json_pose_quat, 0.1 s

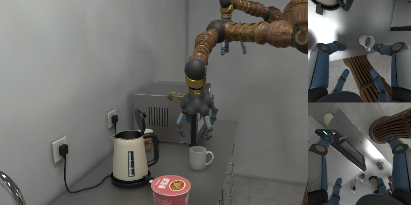R 452 -337 528, 0 0 -100, 0 100 0, 195, tips 0 -110 179, 109 0 179, 0 109 179, -109 0 179. L 489 271 248, 4 -38 -92, 69 -66 30, 113, tips 0 66 179, 66 0 179, 0 -66 179, -66 0 179. Camera 259 1452 644, 33 -92 -23, -94 -33 -2
{"right": {"position": [0.452, -0.337, 0.528], "rotation": [0.001, 0.000, -1.000, 0.000], "gripper": 0.195, "thumb": [0.000, -0.110, 0.179], "index": [0.109, 0.000, 0.179], "middle": [0.000, 0.109, 0.179], "ring": [-0.109, 0.000, 0.179]}, "left": {"position": [0.489, 0.271, 0.248], "rotation": [0.187, 0.908, 0.370, -0.055], "gripper": 0.113, "thumb": [0.000, 0.066, 0.179], "index": [0.066, 0.000, 0.179], "middle": [0.000, -0.066, 0.179], "ring": [-0.066, 0.000, 0.179]}}

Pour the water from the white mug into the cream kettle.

{"right": {"rotation": [0.000, 0.000, -1.000, 0.000]}, "left": {"position": [0.494, 0.231, 0.217], "rotation": [0.211, 0.884, 0.412, -0.058], "thumb": [0.000, 0.066, 0.178]}}
